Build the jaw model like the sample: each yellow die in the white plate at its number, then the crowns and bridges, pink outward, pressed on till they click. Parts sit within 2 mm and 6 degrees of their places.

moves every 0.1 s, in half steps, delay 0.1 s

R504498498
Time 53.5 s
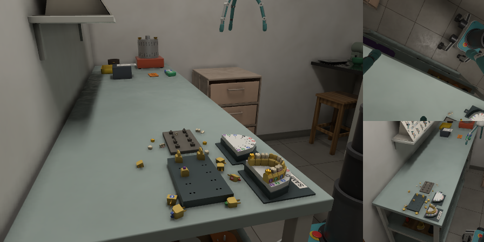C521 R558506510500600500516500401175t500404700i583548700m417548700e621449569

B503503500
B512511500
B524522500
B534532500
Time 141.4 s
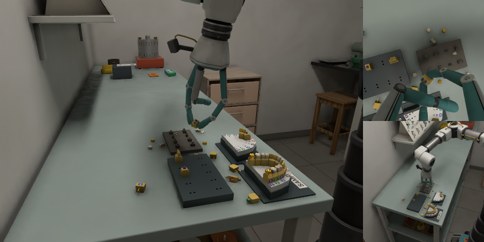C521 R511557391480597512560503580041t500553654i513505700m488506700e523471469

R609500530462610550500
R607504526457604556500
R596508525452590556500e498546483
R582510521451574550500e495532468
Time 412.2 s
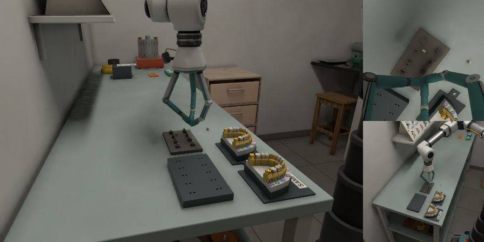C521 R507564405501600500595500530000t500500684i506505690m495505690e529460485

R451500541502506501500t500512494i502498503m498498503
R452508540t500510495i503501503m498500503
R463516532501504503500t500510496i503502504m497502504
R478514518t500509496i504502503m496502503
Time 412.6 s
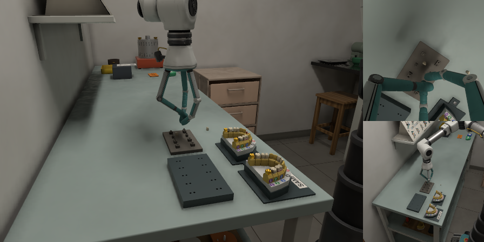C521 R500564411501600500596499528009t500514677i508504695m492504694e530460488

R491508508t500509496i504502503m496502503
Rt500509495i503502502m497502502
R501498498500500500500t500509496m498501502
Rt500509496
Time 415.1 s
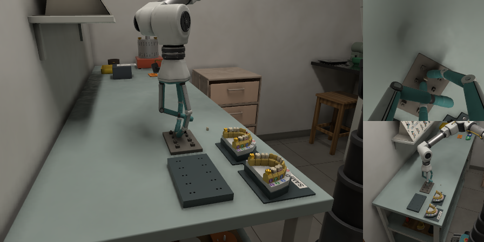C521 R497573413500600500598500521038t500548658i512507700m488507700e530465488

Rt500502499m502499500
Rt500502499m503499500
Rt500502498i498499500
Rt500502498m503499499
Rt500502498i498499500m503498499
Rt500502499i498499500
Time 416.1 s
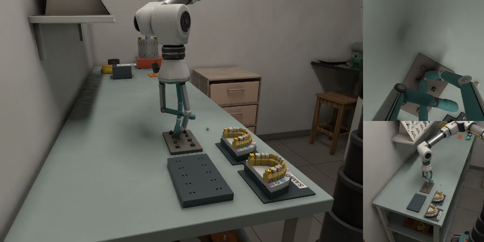C521 R497573413500600500598500521035t500553654i508505700m493504700e530465488

hold
hold
Ri496500499
hold
hold
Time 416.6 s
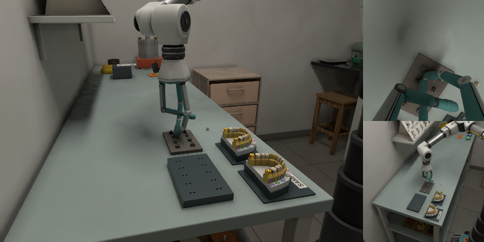C521 R497573413500600500598500521034t500554654i507504700m493504700e530465488

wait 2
R504496498
R504494498
R504490498
R503486499
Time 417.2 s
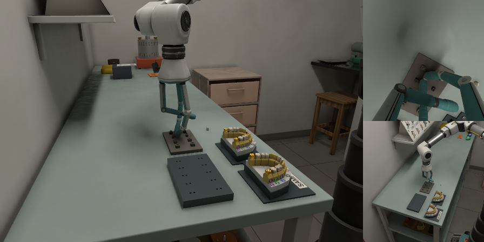C521 R497572413500600500598500521034t500554654i507505700m493504700e530465488

R503482499
R503478499
R501472498
R501468498
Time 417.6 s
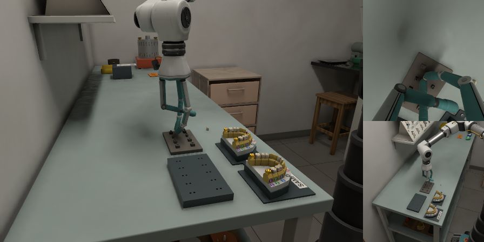C521 R497570413500600500598500521034t500554654i507505700m493504700e530464489

R503472499
R504482498
hold
hold
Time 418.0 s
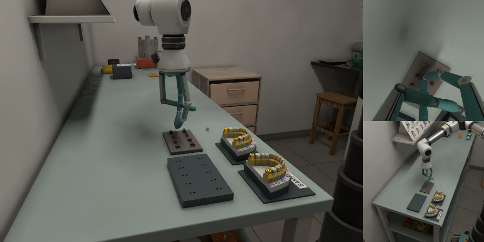C521 R497566413500600500598500521034t500554654i507505700m493504700e531462490

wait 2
R510484494500492500500
R522470490500482500500
R544460479500464500500e503476502
R563458469501446498500
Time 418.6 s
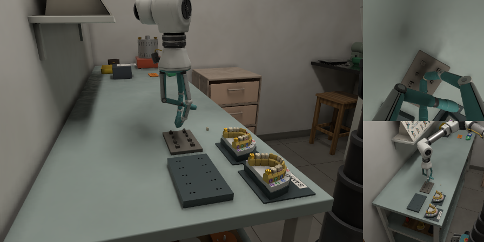C521 R498565413500600500597500524034t500554654i507505700m493504700e531461490

R588462458501426498500
R608470449499410497500
R618478443498400496500
R623482441498394496500e488492472
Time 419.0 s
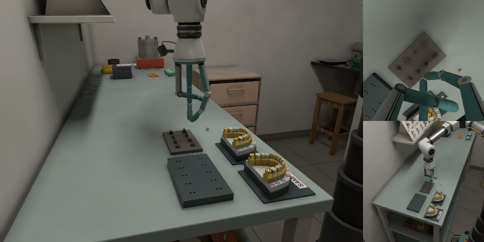C521 R509559407501600500584499554034t500554654i507505700m493504700e530457488

R626490441498392496500e484494463
R626494441498394496500e481496452
R616500446497404498500e482500451
R600504453497416498500
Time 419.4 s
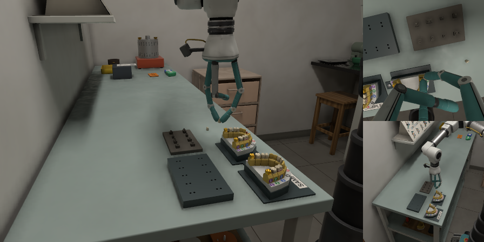C521 R528558399502600500542499591034t500554654i507505700m493504700e528456482

R577508466497436498500
R556512474498452496500
R535510483
hold
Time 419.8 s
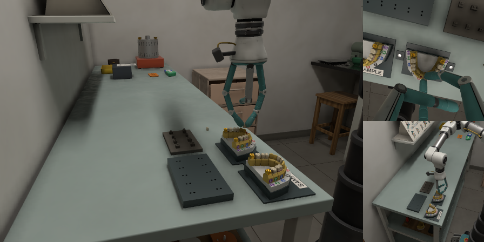C521 R541559392504600499504501600034t500554654i507505700m493504700e525457475

R509502496500494500500
hold
hold
hold
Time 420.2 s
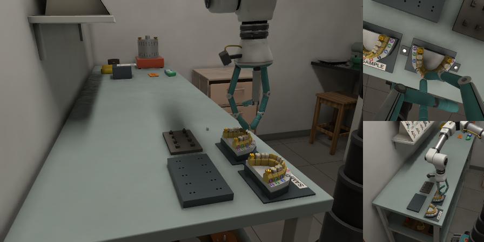C521 R543560391504600499497501600034t500554654i507505700m493504700e525458474

R501502498500498500500
R501506498502496501500
R501508498
R501510498
R502508497
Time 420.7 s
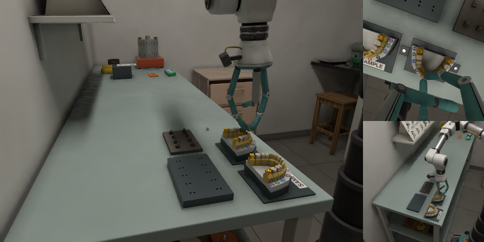C521 R543561392504600500496500600034t500554654i507505700m493504700e525458473

R503508499
R503506499
R503504499
hold
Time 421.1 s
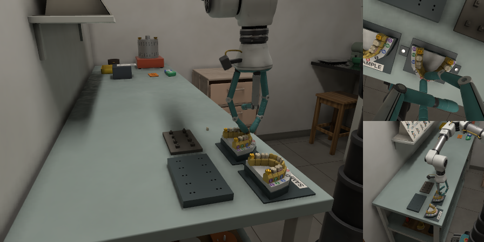C521 R543562392504600500496500600034t500554654i507505700m493504700e524459473

hold
hold
Ri501501500m499501500
hold
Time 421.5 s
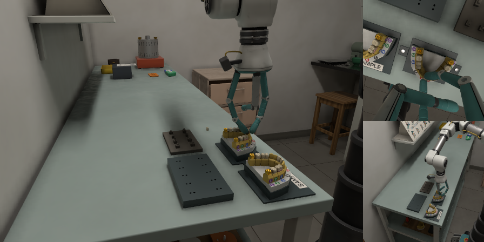C521 R543562392504600500496500600034t500554654i507505700m493504700e524459473

Rm499501500
Ri501501500m499501500
Ri502501500m499501500
Rm499501500
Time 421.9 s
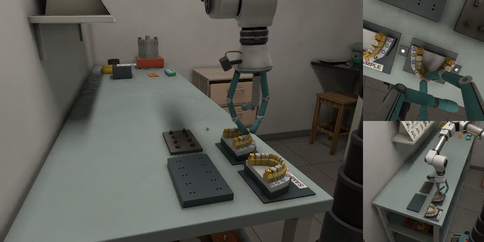C521 R543562392504600500496500600037t500554654i509506700m491505701e524459473

Rm499501500
Ri502500500m499501500
Rm499501500
Rm498501500
Ri501501500
hold
Ri501501500m498500500
Ri501501500m499501500
Ri501501499m499501499
R502494497
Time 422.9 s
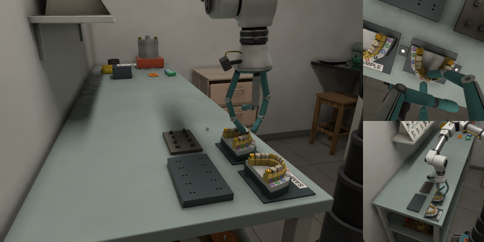C521 R543562392504600500496500600043t500554654i513508700m487507701e524459473

R502488497
R501480498
R501474503500498500500
R489472524499488502500
